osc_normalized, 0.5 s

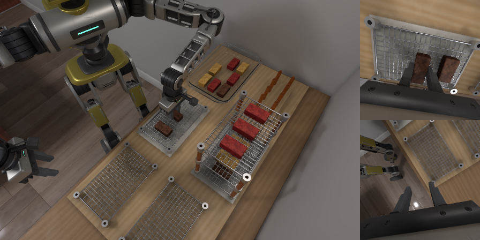R 428 -301 205, 1 34 -94, 100 -4 0, 42. L 405 150 75, -1 1 -100, 28 -96 -1, 31. Base. Camera 840 -101 828, -44 28 -85, 56 83 -1

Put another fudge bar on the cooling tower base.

[0.000, 0.000, 0.000, 0.000, 0.000, 0.000, 0.23, 0.006, -0.015, -0.059, -0.008, -0.003, 0.036, 0.46, 0.000, 0.000, 0.000]
